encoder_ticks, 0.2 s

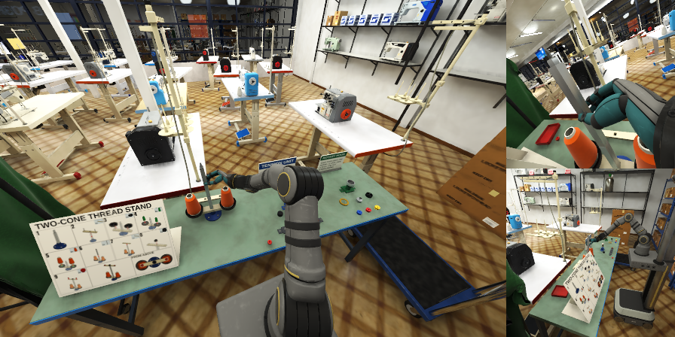R joints 26 42 25 100 104 45 -70, 601 129 243, 10 95 -31, 99 -9 5, 10, tips 14 27 104, 18 49 105, 3 49 105. Torso joints 573. Base. Camera 19 128 775, 72 -27 -64, -36 -93 0
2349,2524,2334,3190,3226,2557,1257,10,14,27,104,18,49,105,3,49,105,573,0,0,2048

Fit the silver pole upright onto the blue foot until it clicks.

2347,2536,2332,3188,3232,2558,1243,0,16,62,86,16,25,93,4,37,99,573,0,0,2048
